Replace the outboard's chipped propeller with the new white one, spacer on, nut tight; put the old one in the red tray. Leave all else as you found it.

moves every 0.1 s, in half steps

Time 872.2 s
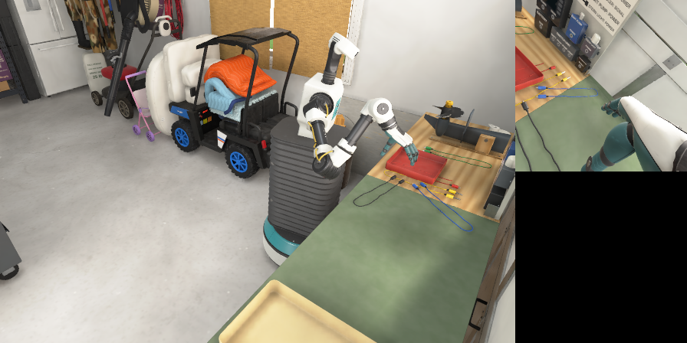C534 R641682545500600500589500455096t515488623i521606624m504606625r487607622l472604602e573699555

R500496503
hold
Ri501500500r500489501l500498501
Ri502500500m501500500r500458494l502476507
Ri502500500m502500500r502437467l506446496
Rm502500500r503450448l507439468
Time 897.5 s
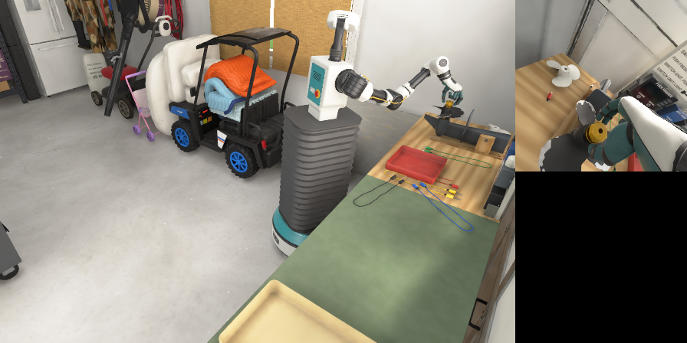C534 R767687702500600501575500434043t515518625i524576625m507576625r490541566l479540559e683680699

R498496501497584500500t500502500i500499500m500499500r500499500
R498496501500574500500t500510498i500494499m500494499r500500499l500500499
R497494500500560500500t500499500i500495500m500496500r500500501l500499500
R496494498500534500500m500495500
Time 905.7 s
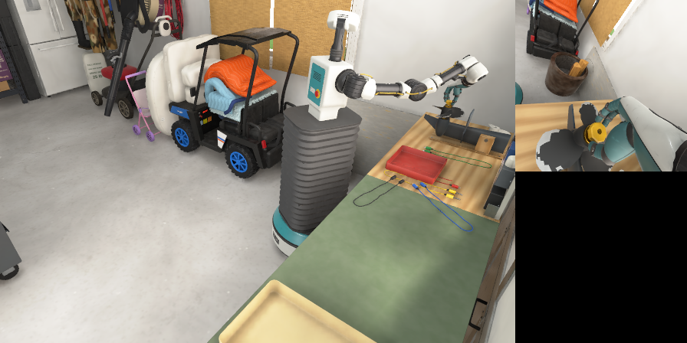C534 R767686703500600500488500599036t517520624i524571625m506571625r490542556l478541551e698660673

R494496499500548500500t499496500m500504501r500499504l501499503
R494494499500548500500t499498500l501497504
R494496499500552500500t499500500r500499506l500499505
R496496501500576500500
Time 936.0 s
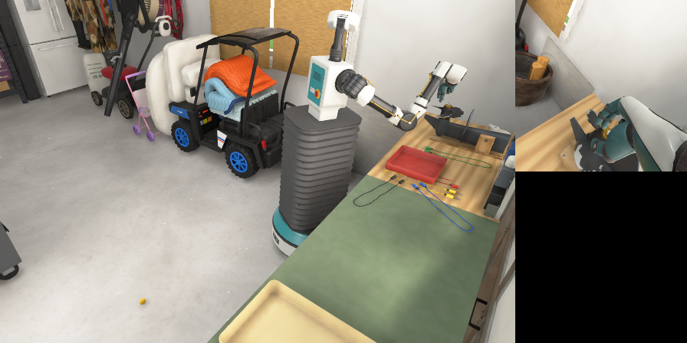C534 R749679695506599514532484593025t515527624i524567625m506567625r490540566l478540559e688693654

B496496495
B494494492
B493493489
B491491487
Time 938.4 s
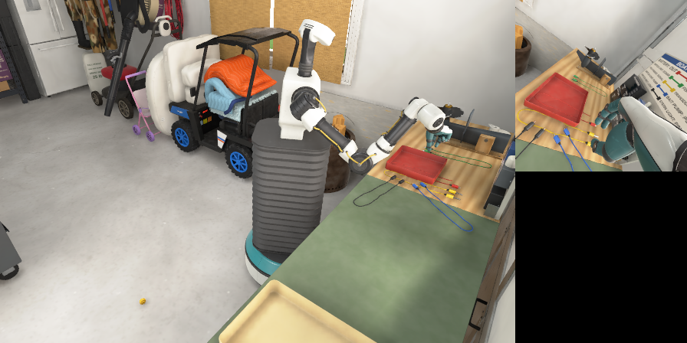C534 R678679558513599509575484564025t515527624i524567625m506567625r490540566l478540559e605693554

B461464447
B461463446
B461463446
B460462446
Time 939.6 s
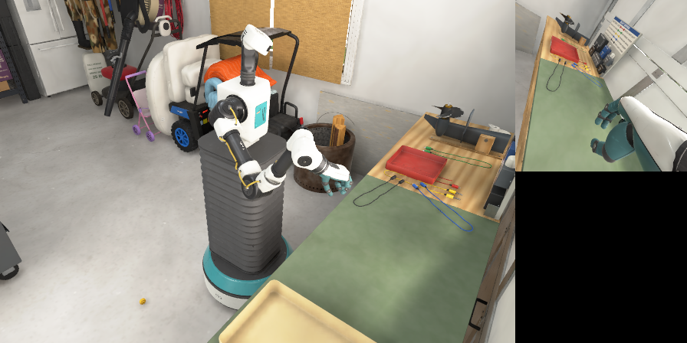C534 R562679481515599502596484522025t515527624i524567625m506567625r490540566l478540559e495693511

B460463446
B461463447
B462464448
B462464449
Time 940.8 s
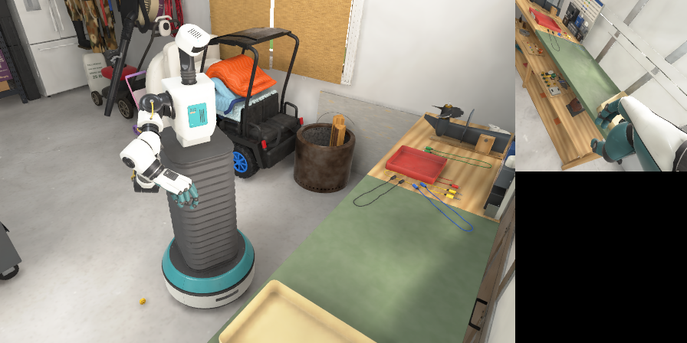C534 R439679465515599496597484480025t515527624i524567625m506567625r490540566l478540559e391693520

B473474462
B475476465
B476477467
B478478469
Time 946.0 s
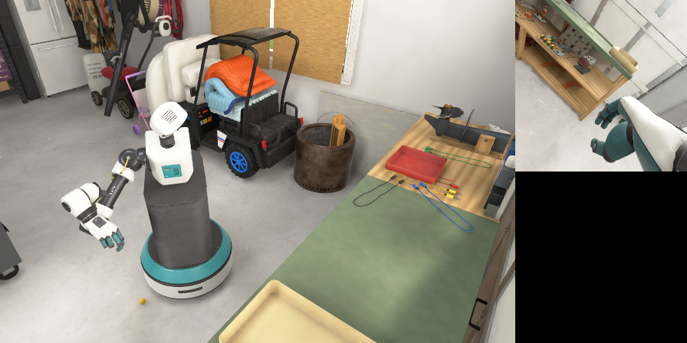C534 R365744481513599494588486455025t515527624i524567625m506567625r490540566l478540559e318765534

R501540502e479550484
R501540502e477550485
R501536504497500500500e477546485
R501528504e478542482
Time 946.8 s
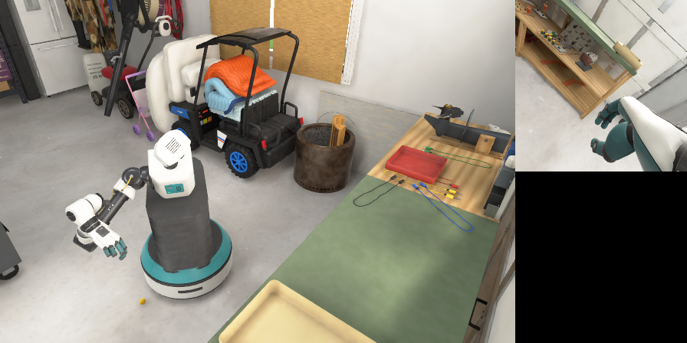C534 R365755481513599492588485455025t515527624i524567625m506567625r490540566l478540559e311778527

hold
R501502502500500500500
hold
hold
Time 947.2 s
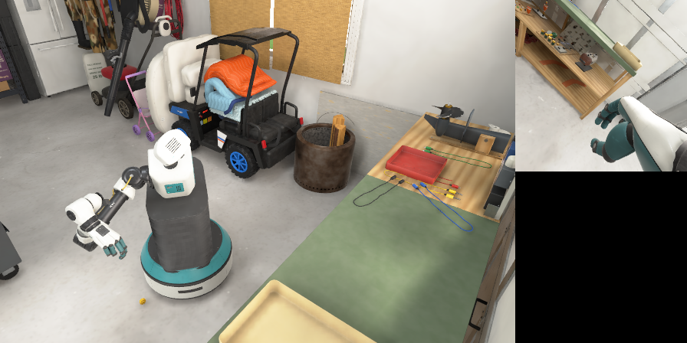C534 R365755481513599492588485455025t515527624i524567625m506567625r490540566l478540559e310777528

R505512496500498497500t500490500i500510500m500510500
R509526492502496496500t500487500i500513500m500512500
R513552484504492492500m500510500
R518570480507492489500
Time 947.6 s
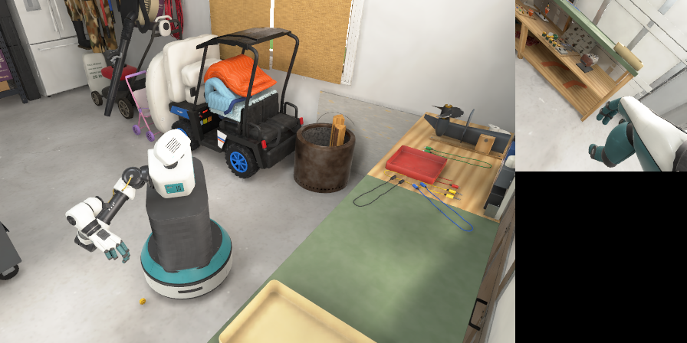C534 R366758480515599493589483457044t515517624i524577626m506577625r490540566l478540559e311780530

R516586479507492487500
R516590482506492488500
R513592484504494489500
R513594487504496489500
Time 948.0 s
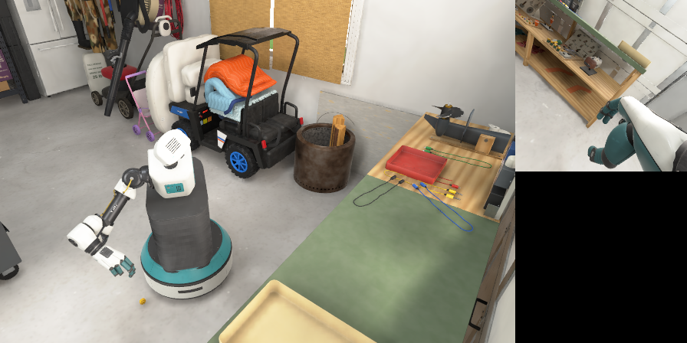C534 R369775476524597498589478461050t515514624i524579625m506579625r490540566l478540559e311790537

R508598491504498489500
R505600493504500489500
R502602499502502490500
R500604503501502492500
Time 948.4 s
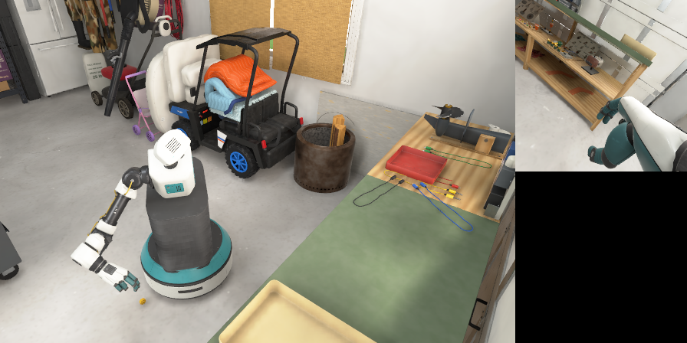C534 R371796474532595502588471461050t515514624i524580625m506579625r490540566l478540559e312798546

R495606507502504493500
R493608511501504494500
R491612518502506496500
R488614523500506497500
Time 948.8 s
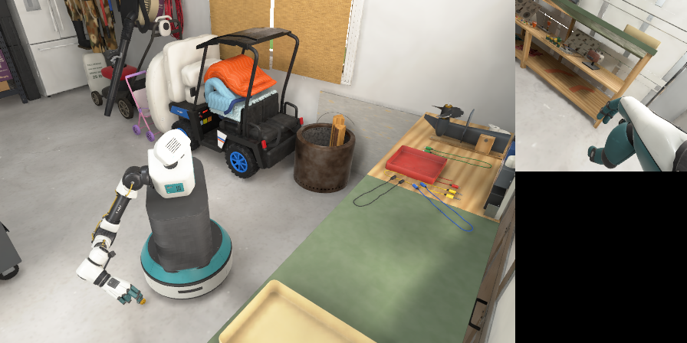C534 R369818476536593502585468458050t515514624i524580625m506579625r490540566l478540559e311804557

R483614530500508500500
R479614535500508500500
R477616542500508503500
R474616547500508503500
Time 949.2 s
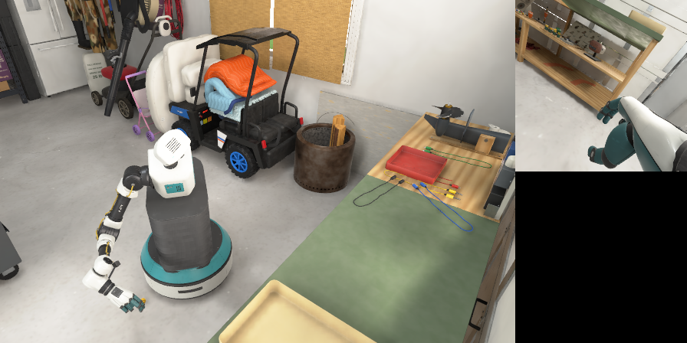C534 R366841482536593500583468454050t515514624i524580625m506579625r490540566l478540559e311808569

R469616554499508506500
R467614561501510507500
R463610569500510510500
R461610576499508511500
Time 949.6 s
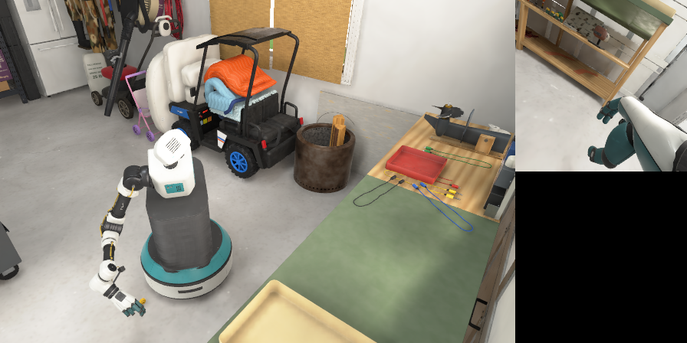C534 R360861491533594499581471450050t515514624i524580625m506579625r490540566l478540559e310810582

R456608582500508513500
R452606590501506514500
R449602599501506517500
R448596604500506518500
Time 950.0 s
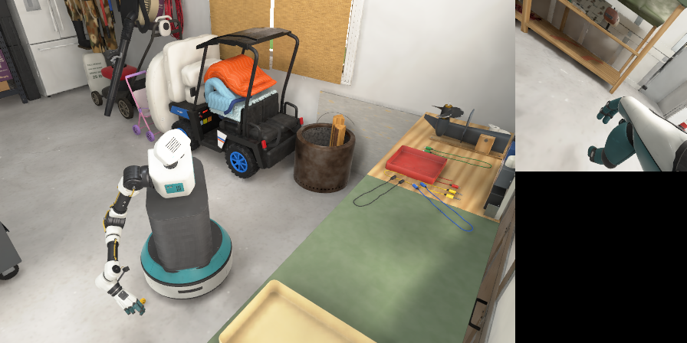C534 R351882508525597498581478446050t515514624i524580625m506579625r490540566l478540559e310810595

R444590612501506520500
R441586618502504522500
R439580625502502522500
R440572626502500522500
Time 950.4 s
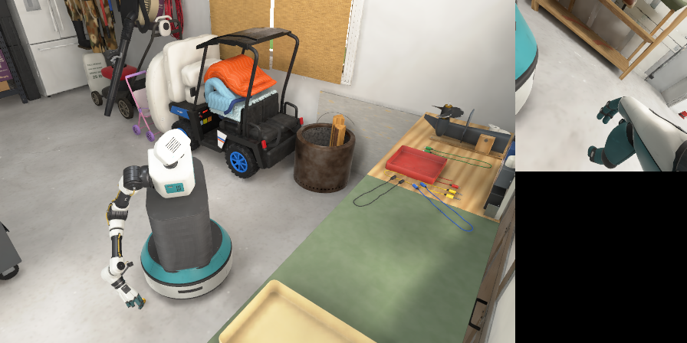C534 R338902533510600498581491443050t515514624i524580625m506579625r490540566l478540559e309807608

R449552606502500519500
R464534576501500514500
R480514539
hold
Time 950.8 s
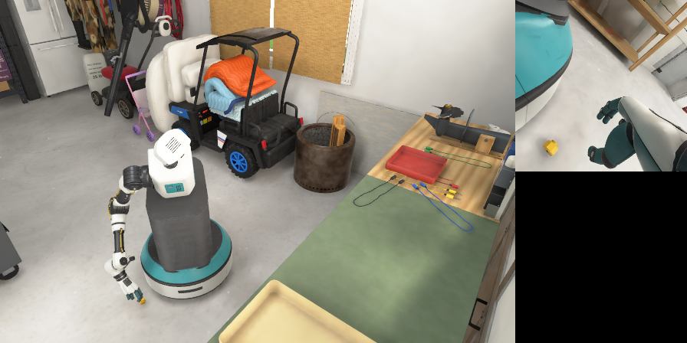C534 R331910548501600499582499442050t515514624i524580625m506579625r490540566l478540559e309804616

hold
hold
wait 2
R502498499
R500498497
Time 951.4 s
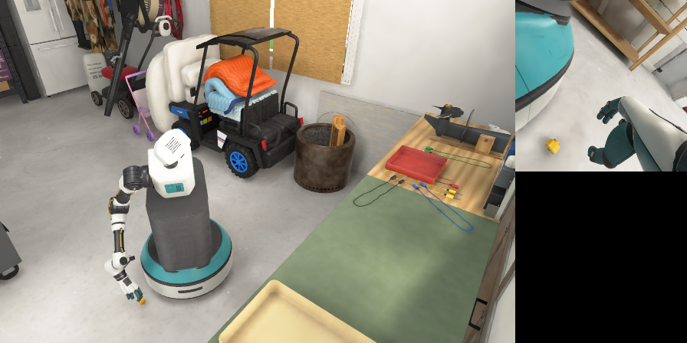C534 R330911549500600499582499443050t515514624i524580625m506579625r490540566l478540559e309804616

hold
hold
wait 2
Rt500497501i499504501m500496498
Rt500489501i497512501m499479488
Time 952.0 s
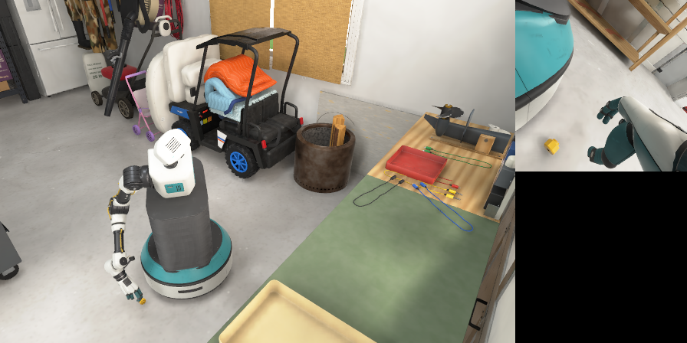C534 R330911549500600499582499443052t515512625i523582626m506576624r490540566l478540559e309804615

Rt500481501i494520500m499467469
Rt501479498i494521497m500472460
Rt501485497i495513497m501486467
Rm501499483
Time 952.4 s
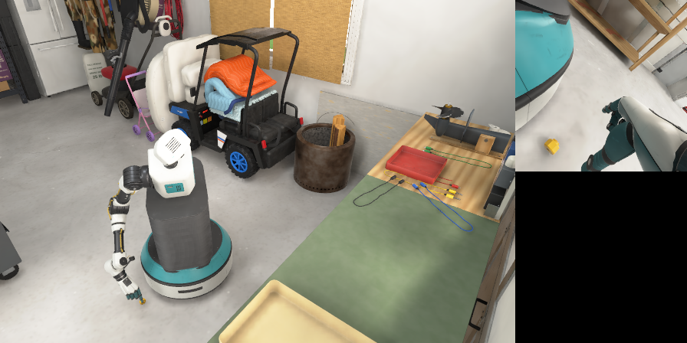C534 R330911549500600499582499443068t515490624i516603625m506544581r490540566l478540559e309804615

Rm500499491
Rm500500495
Rm500499497
hold
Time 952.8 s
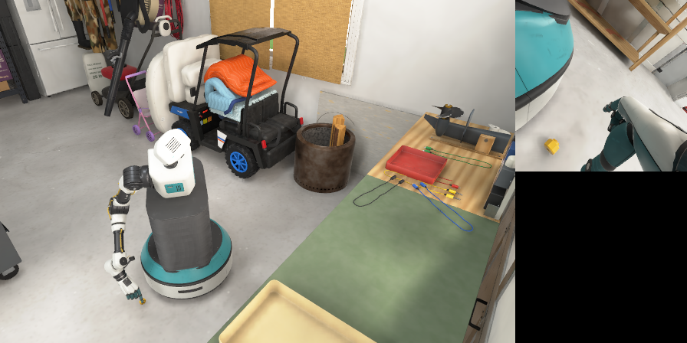C534 R330911549500600499582499443071t515488623i516605624m506544574r490540566l478540559e309804615

B494502498
B482506493
B467512487
B456516484
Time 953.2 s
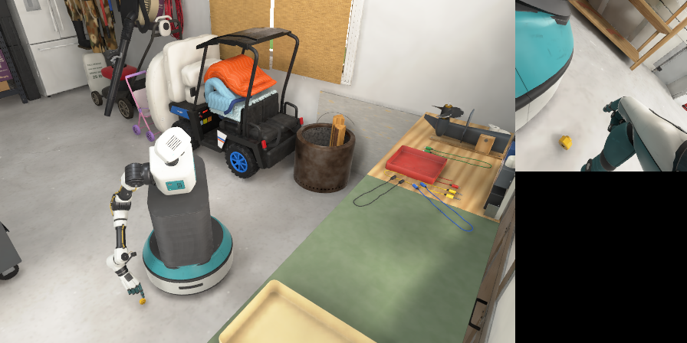C534 R329911560500600500580500440071t515488623i516605624m506544574r490540566l478540559e309804624

B452517483
B457515484
B470510488
B486505494
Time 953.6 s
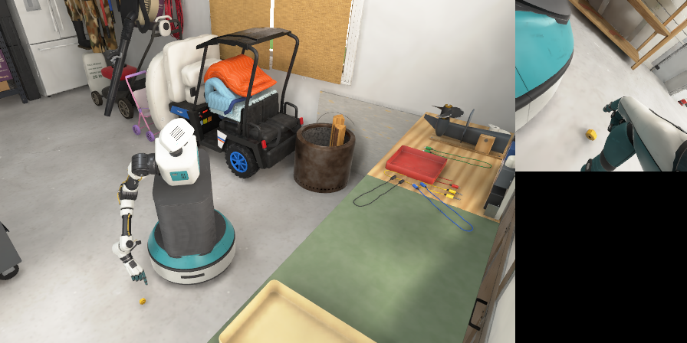C534 R328910579500600499578499437071t515488623i516605624m506543574r490540566l478540559e312804646

hold
hold
R500496500501500502500
hold
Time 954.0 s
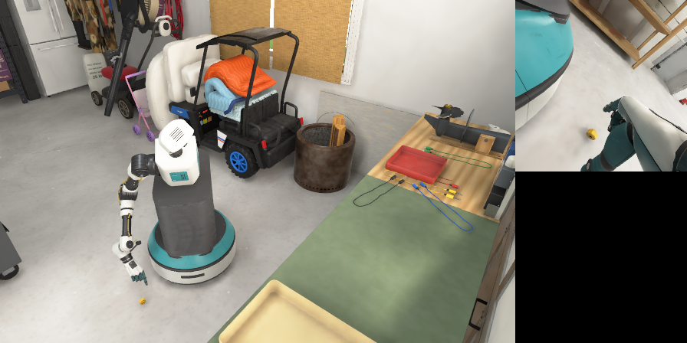C534 R328911579500600500578500437071t515488623i516605624m506543574r490540566l478540559e312804647

hold
hold
hold
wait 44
R503512487500504503500t500517502i500490502
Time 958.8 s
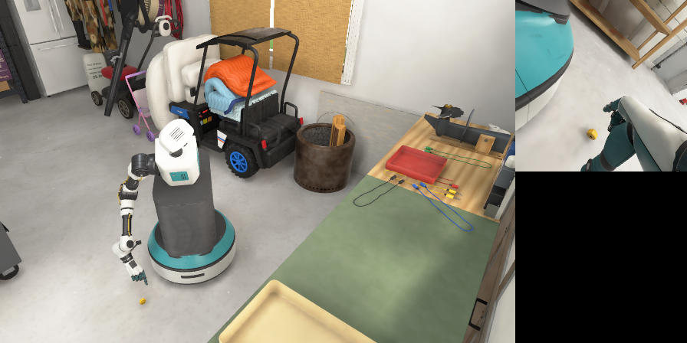C534 R328911579500600500578500437071t515488623i516605624m506543574r490540566l478540559e312804647

R504528476502508506500t500518502i500489502
R506538467502512509500t500516501i500487501
R506540467502512509500t499512500i499489500
R506540467502512509500t499506500i499490500
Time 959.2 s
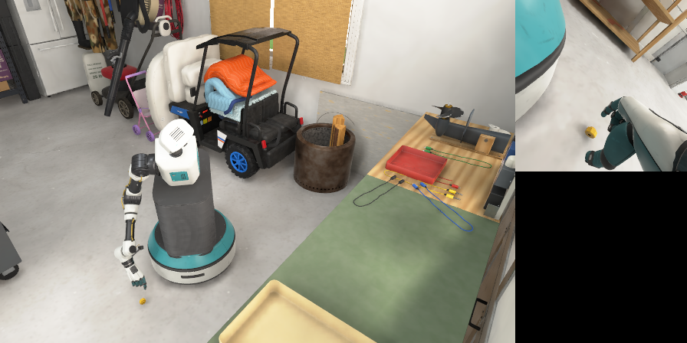C534 R329918574495600501573504432044t515508625i515590626m506543574r490540566l478540559e319810642

R508540468502512509500t500507500i500490500
R508538468502512509500t501507500i501497500
R506538467502512509500t502523496i502483498m500500497r500501498l501500498
R506536469502510509500t500504499i500494499m500500499r500501500l501500500
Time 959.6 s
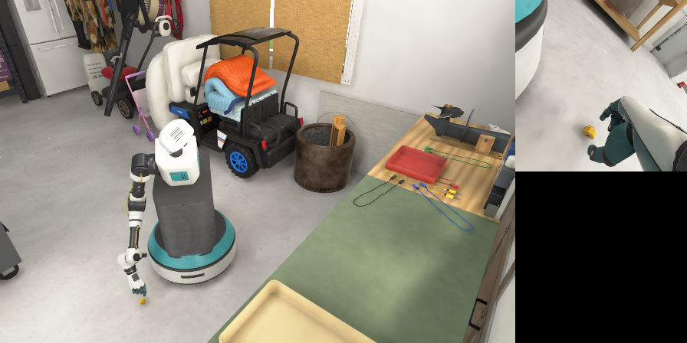C534 R330926567490599503568509427026t516520624i516579626m506543574r490540565l478540559e327815633

R508532472502508509500t501516497i502479496m500500498r500500498l501500498
R505518483t499488502i499507501m500500502r500500501l500499501
R501506492500502503500i499509501
hold
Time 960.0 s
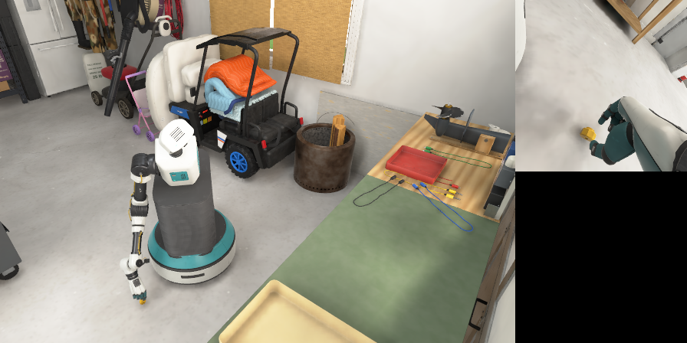C534 R331931564487599505564512424025t515519624i516575625m506543574r490540565l479539559e331818627

Rr500500501
hold
hold
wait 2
R502518499495498504500t500501500i500499500
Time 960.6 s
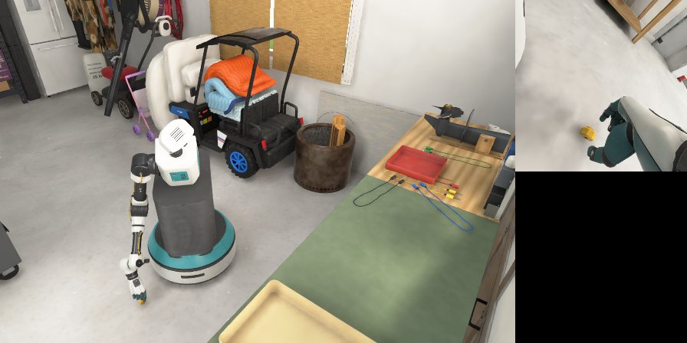C534 R330931564487599505564512424032t515514625i515579625m506544574r490540566l478539559e331818627

R503538497492498509500t500503500
R503544497494498508500t500508499i500494500m500500499r500500499
R502534499t500504500i500496500m501500500r500499500
R500530500t501510498i501490498m500500499r500500499l500501499
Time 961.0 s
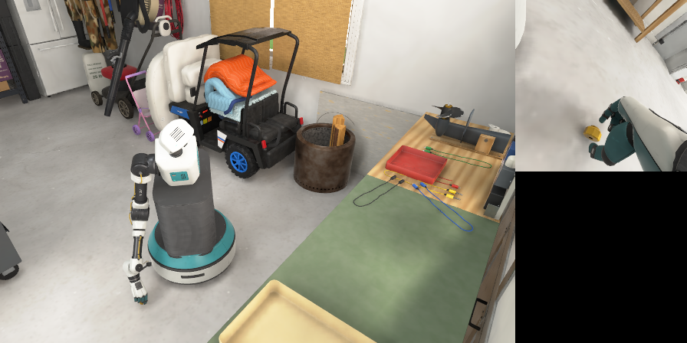C534 R331938563483598501565512425024t515520624i515575625m506543574r490540566l478539559e334819619

R500526500498500501500t500501500i500498500m500500501r500500501l501500500
Rt500498500i500502500
R500502500i499504501
hold
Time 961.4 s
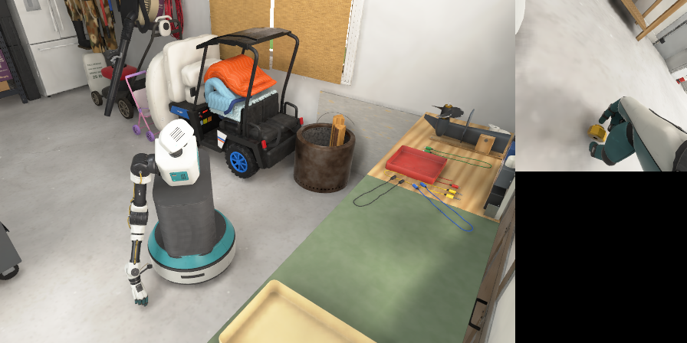C534 R330942563482598501565512425023t515520624i515574625m506543575r490540566l479539559e335819611

hold
hold
Rt500505500i500495500
hold
Rt500505500i500495500
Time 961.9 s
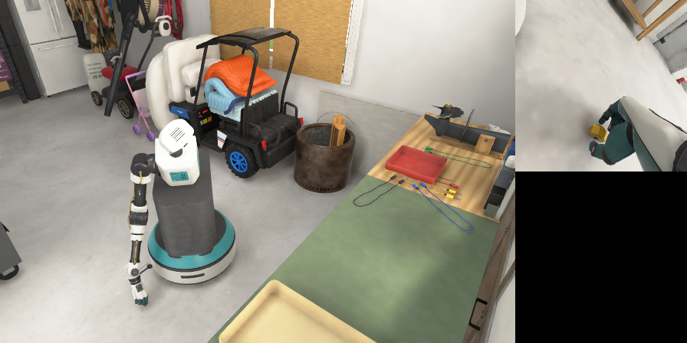C534 R330943563482598501565512425019t515523624i515571625m506543575r490540566l479539559e335819611

Rt500504500i500495500
Rt500503500i500495500
Rt500503500i500495500
Rt499504500i500494500
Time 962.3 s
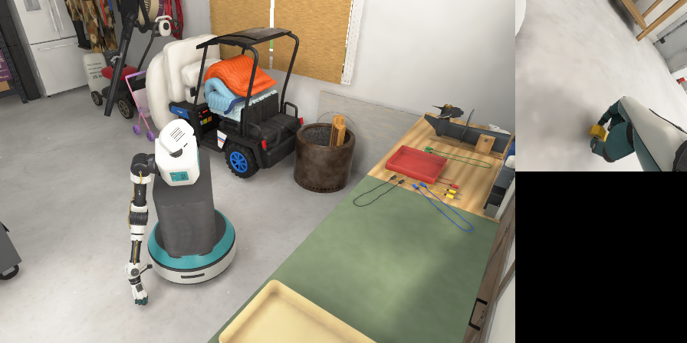C534 R330943563482598501565512425013t515527624i515566626m506543575r490540566l479539559e335819611

Ri500494500
Rt500504500i501494500
Rt501503499i501495498m500500499r500500499
Rt501511497i502489496m500500497r500500497l500501498
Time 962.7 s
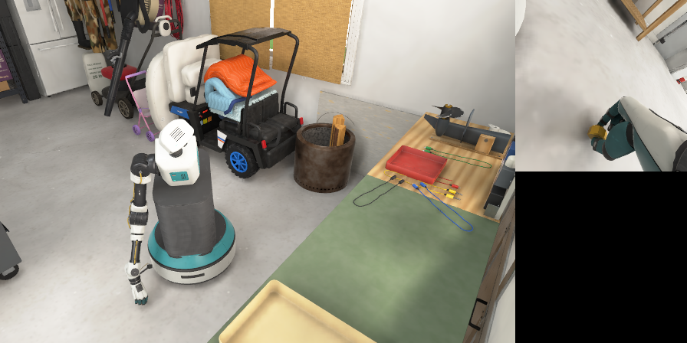C534 R330942563482598501565512425007t515530624i516560626m506543575r490540566l479539559e335819611

Rt501513496i502487495l500500497
Rm500500497r500500497
Rt501513496m500500497r500500497l501500497
Rm500500497r500500497
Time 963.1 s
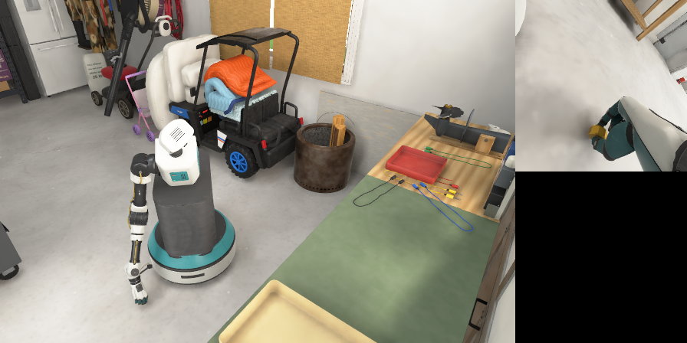C534 R330943563482598501565512425004t515531624i516558625m506544571r490540562l479539556e335819611

Rm500500497r500500497l501501498
Rt502512497m500500497r500500497l500500498
hold
Rm500500497r500501497l500501498
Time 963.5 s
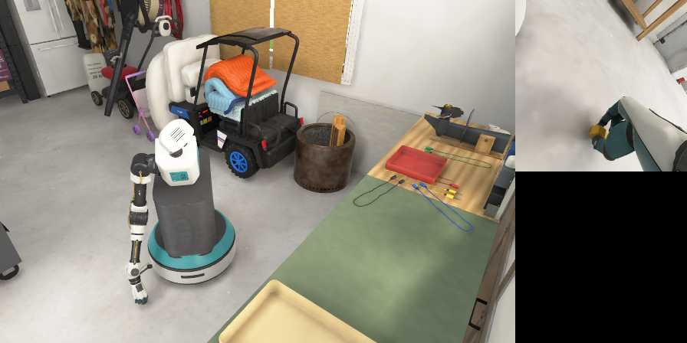C534 R330942563482598501565512425004t515532624i516558625m507544567r490540559l479539553e335819611

R500494500
R500482500500500497500m500500497
R500468500501500494500r499501499l500501499
R498456501502500493500
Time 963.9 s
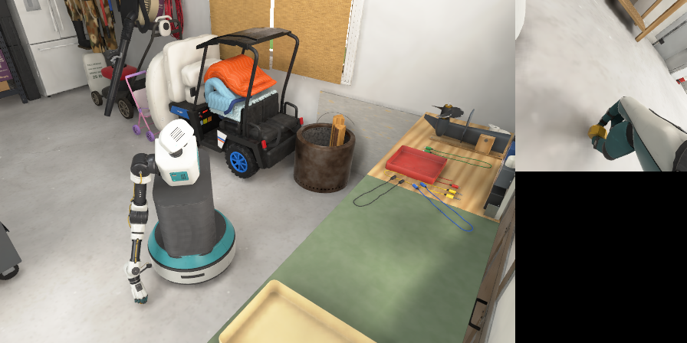C534 R331941563483599501565512425004t515532624i516558625m507544564r490541557l479541552e334819615

R499448498502500493500m500501499r500501499
R499440496501500492500
R498434488500500490500
R498440468497502490500r500502499
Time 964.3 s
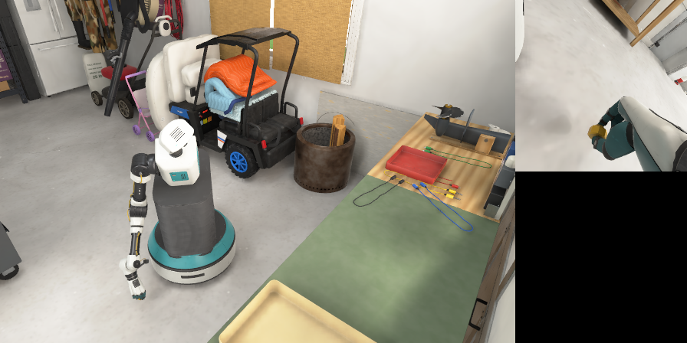C534 R330930562489599502566508425004t515532624i516558625m507545563r490542556l478541551e329817626

R499450444495502491500
R499450423495502491500t503515495i502486495
R501444409494502489500t503513496i502488496m500500499
R499430398491504489500t502512496i501489496
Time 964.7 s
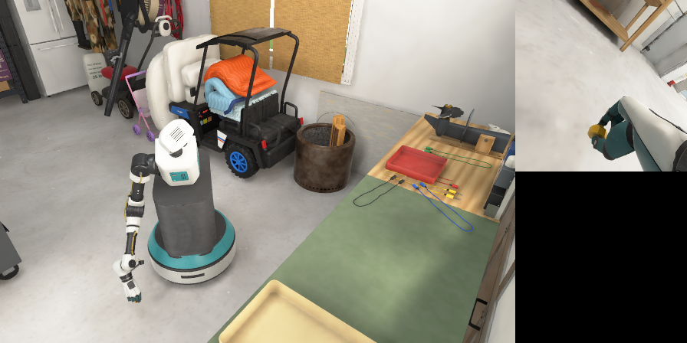C534 R330922551495600499565503424004t515532624i516558625m507545563r490543556l478541551e326816623

R498420390491504489500
R500410389491504486500
R501402388491502486500
R501392388491502486500
